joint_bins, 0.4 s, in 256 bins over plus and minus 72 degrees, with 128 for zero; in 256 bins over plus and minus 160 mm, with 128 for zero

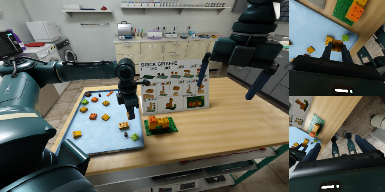R joints 122 9 -95 76 120 -98 67, 444 6 315, 0 0 -100, 0 -100 0, 110. L joints 99 71 -96 124 93 -90 17, 368 290 123, 0 1 -100, -59 -81 -1, 30. Torso joints 379. Base. Camera 103 47 482, 68 43 -59, 54 -84 0

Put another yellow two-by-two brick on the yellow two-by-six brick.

128 128 128 128 128 128 128 255 124 98 131 108 129 129 125 0 128 128 128 128
